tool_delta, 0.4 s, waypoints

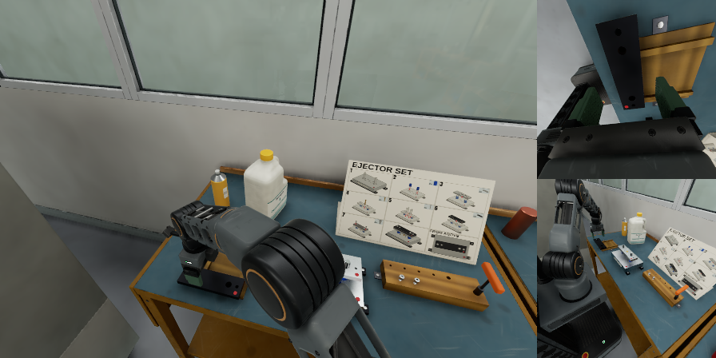R -183 593 390, -1 100 0, 26 0 97, 82. Base. Camera 687, 0 59 80, 100 0 0

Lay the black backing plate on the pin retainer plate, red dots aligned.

R485502565500500500490 B500500500
